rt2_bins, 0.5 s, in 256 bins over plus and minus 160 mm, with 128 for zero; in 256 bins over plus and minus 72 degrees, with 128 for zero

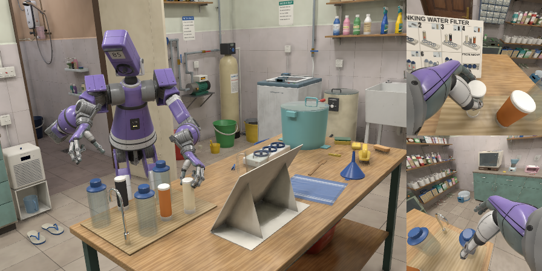R 654 -262 289, 46 35 -82, 60 -80 0, 96, tips 15 -12 123, 23 106 124, 6 106 125, -10 40 66. L 743 103 136, 38 -47 -79, -78 -63 0, 41, tips 15 -17 124, 24 -72 125, 6 -73 125, -10 -40 62. Base. Camera 2091 -258 742, -91 29 -28, 32 95 -5

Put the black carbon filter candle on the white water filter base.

0 116 141 110 128 128 141 14 128 133 129 128 122 129 128 124 128 128 129 127 106 167 181 128 128 135 186 128 128 128 128 128 128 128 128 128 128 127 125 128 128 128
